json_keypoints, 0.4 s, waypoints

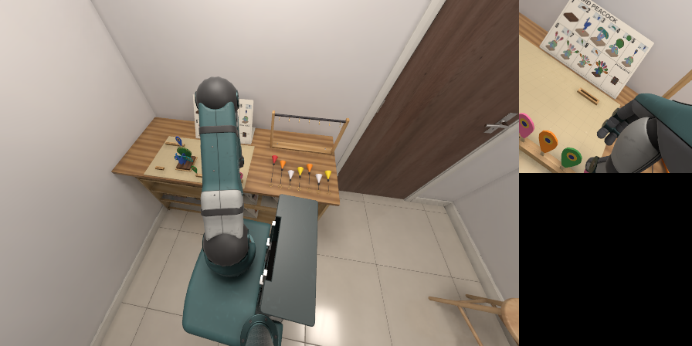R 214 -458 934, 18 0 -98, 4 -100 1, 29, tips 15 25 125, 21 68 126, 5 68 125. Base. Head -78 54. Camera -46 102 1717, 12 -57 -81, -98 -21 0
{"arm": {"points": [192.4, -457.9, 1052.2, 213.5, -433.5, 934.1, 215.4, -482.1, 934.4], "thumb": [14.7, 24.8, 124.8], "index": [20.6, 68.4, 125.7], "middle": [4.5, 68.5, 125.2]}, "base": [0.0, 0.0, 0.000], "head": [-1.358, 0.950]}

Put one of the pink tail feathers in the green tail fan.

{"arm": {"points": [192.7, -458.1, 1052.0, 213.8, -433.3, 933.9, 215.8, -482.3, 934.2], "thumb": [14.7, 24.6, 124.7], "middle": [4.6, 69.0, 125.3]}, "base": [-31.0, -0.1, 0.004]}
